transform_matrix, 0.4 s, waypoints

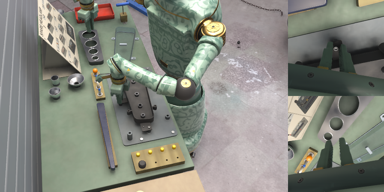R 421 -282 173, 0 0 -100, -91 -40 0, 15. L 525 112 42, 0 0 -100, -77 -64 0, 15. Base. Camera 1057 946 1083, -44 -54 -72, -78 62 0
right matrix: 0.404 -0.915 0.000 0.421 -0.915 -0.404 -0.004 -0.282 0.004 0.002 -1.000 0.173; gripper: 0.015
left matrix: 0.640 -0.768 -0.003 0.525 -0.768 -0.640 -0.002 0.112 0.000 0.003 -1.000 0.042; gripper: 0.015
base: 0.000 0.000 0.000

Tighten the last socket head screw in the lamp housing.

left matrix: 0.660 -0.751 -0.003 0.525 -0.751 -0.660 -0.001 0.113 -0.001 0.003 -1.000 0.041; gripper: 0.000
